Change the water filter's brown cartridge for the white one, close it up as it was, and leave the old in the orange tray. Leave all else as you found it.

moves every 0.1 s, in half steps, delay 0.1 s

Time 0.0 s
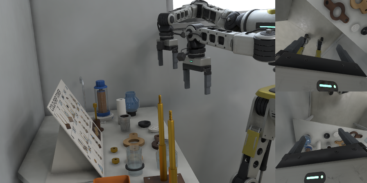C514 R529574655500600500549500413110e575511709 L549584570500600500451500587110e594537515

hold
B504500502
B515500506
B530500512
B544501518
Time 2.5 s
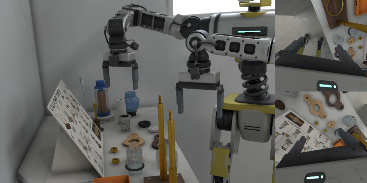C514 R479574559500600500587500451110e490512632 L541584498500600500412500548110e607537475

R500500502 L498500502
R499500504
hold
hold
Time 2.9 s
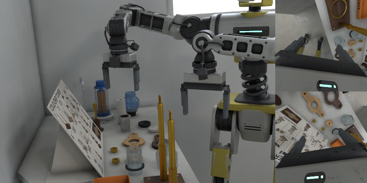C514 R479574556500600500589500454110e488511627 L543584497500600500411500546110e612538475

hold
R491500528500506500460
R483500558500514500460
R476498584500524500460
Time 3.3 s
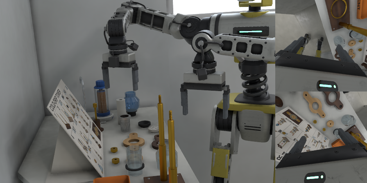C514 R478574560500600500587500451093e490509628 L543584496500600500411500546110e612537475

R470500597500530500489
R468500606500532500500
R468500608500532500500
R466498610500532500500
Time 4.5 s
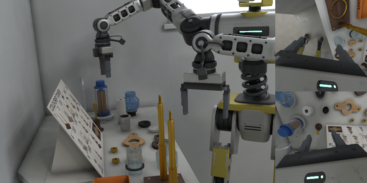C514 R458574627500600499535499406066e521493649 L543584497500600500411500546110e612537475

R466504608502532500500
R468506606500532500500
R467508602500532500500
R471510591502532500500
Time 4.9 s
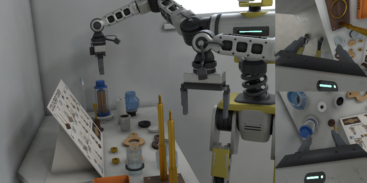C514 R450575650500600499512499401066e520498650 L543584497500600500411500546110e612537475

R476514578502530500500
R484526554502526502500
R490534531502520502500
R496524511
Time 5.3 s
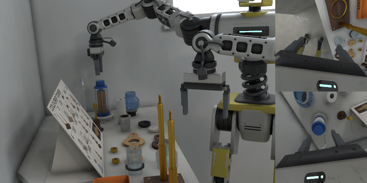C514 R446580665500600500491500400066e514504651 L543584497500600500411500546110e612537475

R498508502500502500500
hold
hold
R503526506500502500500
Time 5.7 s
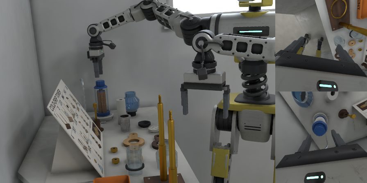C514 R446582666500600500489500401066e513506651 L543584496500600500411500546110e612537475

R504550509500504500500
R502558508500506500500
R500546502
R500526498500502500500
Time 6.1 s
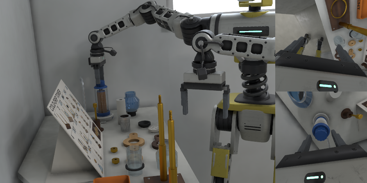C514 R446591667500600500486500401066e512510651 L543584497500600500411500546110e612537475

R500508500
hold
R500500500
R500500500500500500460
R500500500500500500460
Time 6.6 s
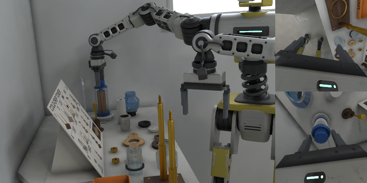C514 R446593667500600500485500401066e511512651 L543584497500600500411500546110e612537475

R500500500500500500460
R500500498500500500460
R500500498500494500500
R500500498500458500500
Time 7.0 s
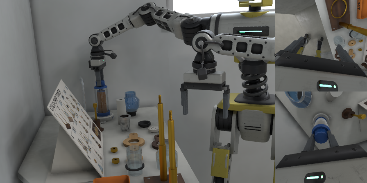C514 R446593667500600500485500401041e511512651 L543584497500600500411500546110e612537475

R500500498500418500500
R500500498500396500500e509510506
R500500498500394500500
R500500498500394500500
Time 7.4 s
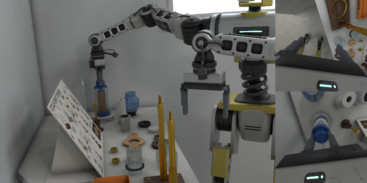C514 R446593667500600500533500406041e512513652 L543584497500600500411500546110e612537475

R500500498500394500500
R500500498500394500500
R500500498500394500500
R500500498500394500500e505508503
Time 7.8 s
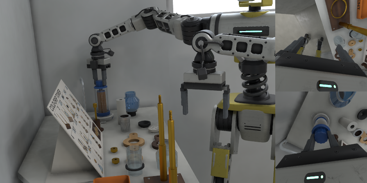C514 R446593667500600500589500455041e514517654 L543584497500600500411500546110e612537475

R500500498498394500500
R502500498498396500500
R502500498498396500500
R502498498498396500500
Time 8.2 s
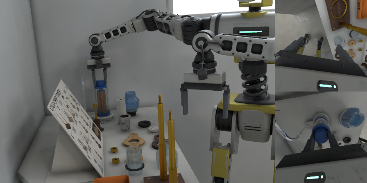C514 R446593667500600500595500530041e514519655 L543584497500600500411500546110e612538475

R502498498498402500500
R502500498498438500500
R502500498498476500500
hold
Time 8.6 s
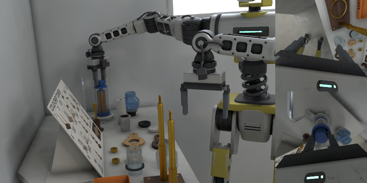C514 R446593667500600500558500581041e515521655 L543584497500600500411500546110e612538475

hold
R502500498498500500515
hold
R502500500500502500500
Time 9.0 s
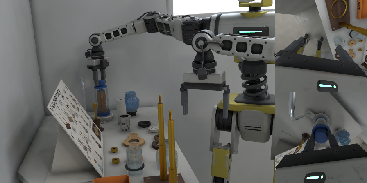C514 R446593667500600500556500583052e515521655 L543584497500600500411500546110e612538475

hold
R500500502500508500500
R500500500500544500500
R500500500500586500500e493484495
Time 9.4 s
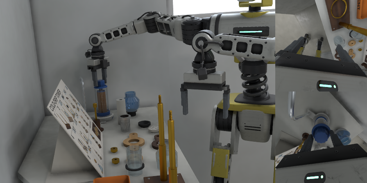C514 R446593667500600500558500582056e515521656 L543584496500600500411500546110e612538475

R500500500500606500500
R500500500500610500500
R500500500500610500500
R500500500500610500500
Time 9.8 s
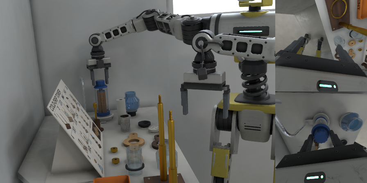C514 R446593667500600500597500525056e514518655 L543584496500600500411500546110e612537475

R500500500500610500500
R500500500500610500500
R500500500500608500500e492482491
R500500500500608500500
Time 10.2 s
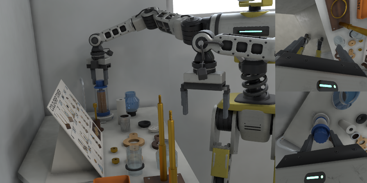C514 R446593667500600500585500447056e514516654 L543584497500600500411500546110e612537475

R500500498500610500500
R500500500500610500500
R500500500500610500500
R500500500500610500500
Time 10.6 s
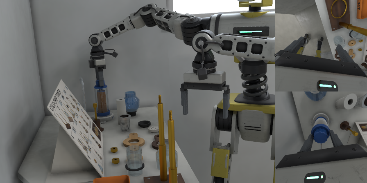C514 R446593667500600500521500402056e512513652 L543584496500600500411500546110e612538475

R500500500500610500500e489482488
R500500500500610500500
R500500500500610500500
R500500500500608500500
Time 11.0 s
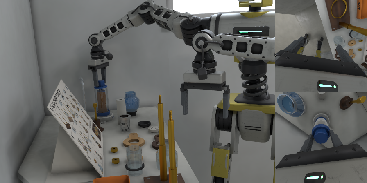C514 R446593667500600500444500417056e510509650 L543584496500600500411500546110e612537475

R500500500500608500500e489482484
R500500500500610500500
R500500500500610500500
R500500500500610502500e497492494
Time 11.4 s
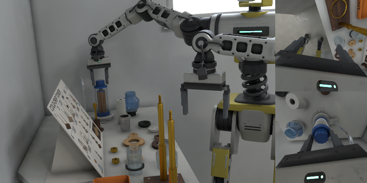C514 R446593667500600500401500483056e507506647 L543584496500600500411500546110e612538475

R500500500500610500500e502498500
R500498500500610500500
R500500500500608500500e500500500
R500500500500602500500
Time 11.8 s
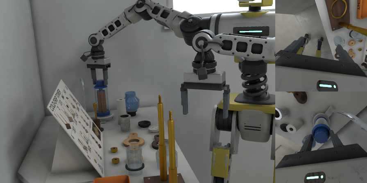C514 R446593667500600500420500559056e506505645 L543584497500600500411500546110e612537475

R500500500500566500500
hold
hold
hold
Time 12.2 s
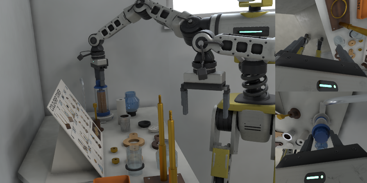C514 R446593667500600500457500590056e506504645 L543584496500600500411500546110e612538475

R500500500500500500460
R500500500500500500460
R500500500500500500460
R502500498500500500490
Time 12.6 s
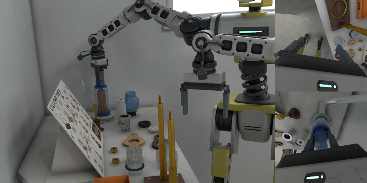C514 R446593667500600500457500590041e506505645 L543584497500600500411500546110e612538475

R502500498500476500490
R500500498500432500490
R500498498500402500500
R502498498500390500500
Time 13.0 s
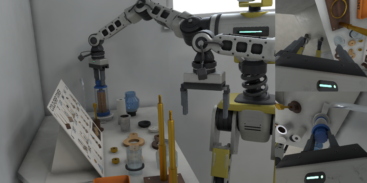C514 R446593667500600500431500573041e507505646 L543584497500600500411500546110e612538475

R502498498500388500500
R502498498500390500500
R502498498500390500500
R502498498500390500500
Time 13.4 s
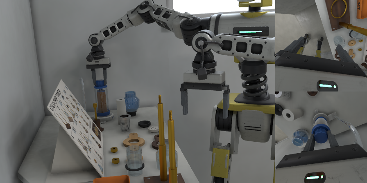C514 R446593667500600500400500501041e510509649 L543584497500600500411500546110e612538475

R502498498500390500500
R502498498500390500500
R502498498500388500500
R502498498500388500500e503512507
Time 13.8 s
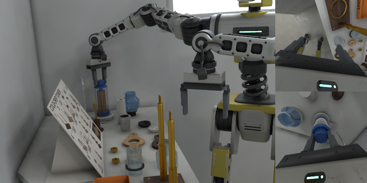C514 R446593667500600500430500429041e512512652 L543584497500600500411500546110e612538475

R502498498500390500500
R502498498500390500500
R502498498500390500500
R502498498500390500500
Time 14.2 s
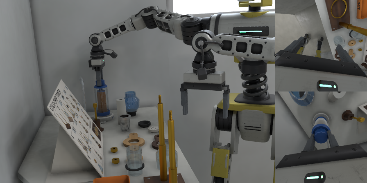C514 R446593667500600500503500400041e514515654 L543584497500600500411500546110e612537475

R502498498500390500500
R502498498500390500500
R502498498500388500500
R502498500500388500500
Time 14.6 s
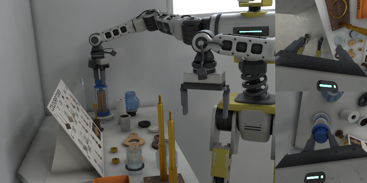C514 R446593667500600500574500433041e515519655 L543584497500600500411500546110e612537475

R502498500500390500500
R502498498500390500500e502504502
R500498498500390500500
R500498498500390500500
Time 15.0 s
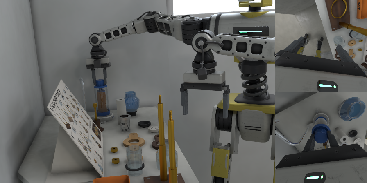C514 R446593667500600500600500507041e515521656 L543584497500600500411500546110e612538475

R500498498500390500500
R500498500500390500500
R500498500500414500500
R500498498500456500500
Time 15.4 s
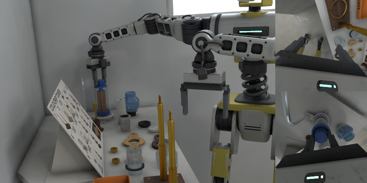C514 R446593667500600500565500576041e516523656 L543584497500600500411500546110e612537475

hold
hold
R500498498500500500515
hold
